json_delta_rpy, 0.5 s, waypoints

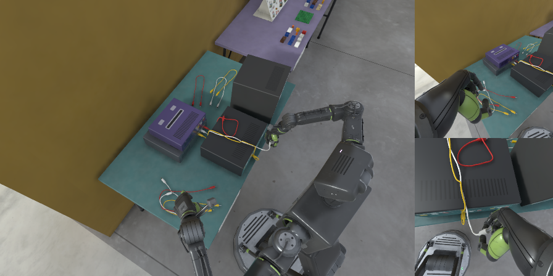R 378 -240 139, -38 38 -84, 82 -28 -49, 2, tips 17 34 107, 19 56 108, 6 46 62, -11 43 55, -22 42 50. L 379 335 419, 0 -42 -91, -100 0 -1, 11, tips 18 -28 106, 17 -66 108, 7 -43 74, -10 -40 66, -21 -40 59. Base. Camera 138 497 1391, 37 -36 -86, -70 -71 0

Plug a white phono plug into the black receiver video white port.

{"right": {"position": {"x": 0.7, "y": 2.1, "z": -0.1}, "rotation": {"roll": -0.3, "pitch": -2.0, "yaw": 21.5}, "grip": 0.00, "thumb": {"thumb_x": 2.0, "thumb_y": 11.0, "thumb_z": -6.0}, "index": {"index_x": 1.1, "index_y": -9.0, "index_z": -5.2}, "middle": {"middle_x": 0.0, "middle_y": -1.0, "middle_z": 1.0}, "ring": {"ring_x": 0.2, "ring_y": -0.2, "ring_z": 0.3}, "little": {"little_x": 0.6, "little_y": -0.5, "little_z": 0.4}}, "left": {"position": {"x": 0.0, "y": -0.1, "z": 0.1}, "thumb": {"thumb_x": 0.0, "thumb_y": -0.1, "thumb_z": 0.0}, "index": {"index_x": -0.2, "index_y": -0.3, "index_z": -0.2}, "middle": {"middle_x": 0.0, "middle_y": -0.1, "middle_z": 0.1}, "little": {"little_x": -0.5, "little_y": -0.1, "little_z": -0.3}}}
